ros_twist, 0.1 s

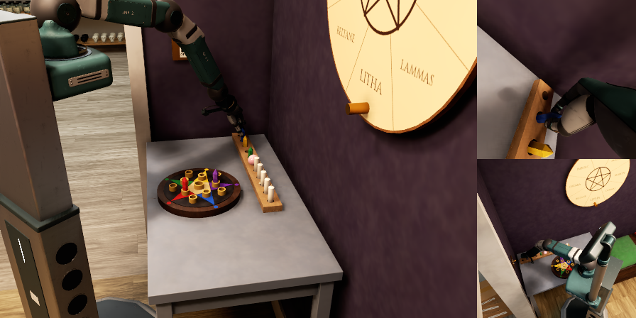R 735 -41 59, 14 -37 -92, 90 44 -4, 3, tips 16 34 124, 16 60 126, 7 45 65. Base. Camera -519 -1061 782, 68 57 -46, 64 -77 1

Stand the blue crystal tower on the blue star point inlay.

twist: {linear: {x: -0.036, y: -0.015, z: 0.149}, angular: {x: 0.04, y: -0.01, z: -0.08}}
gripper: {position: 0.000}
thumb: {thumb_x: 0.000, thumb_y: 0.000, thumb_z: 0.000}
index: {index_x: 0.000, index_y: 0.000, index_z: 0.000}
middle: {middle_x: 0.000, middle_y: 0.000, middle_z: -0.014}
cmd_vel: {linear: {x: 0.000, y: 0.000}, angular: {z: 0.00}}
